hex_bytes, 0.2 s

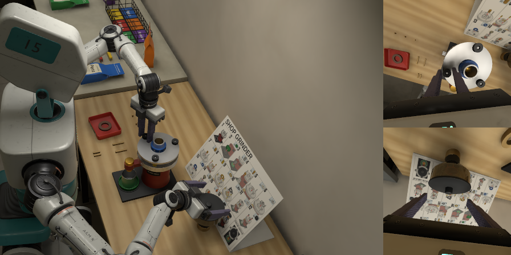R 232 1277 960, 69 53 49, -58 0 81, 128. L -30 1230 1194, 0 100 0, 76 0 -65, 34. Base. Camera 1434, 8 70 71, 99 -12 0

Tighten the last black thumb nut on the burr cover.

80080080080080080000C7FE7F98007FC80155BFFF800800800
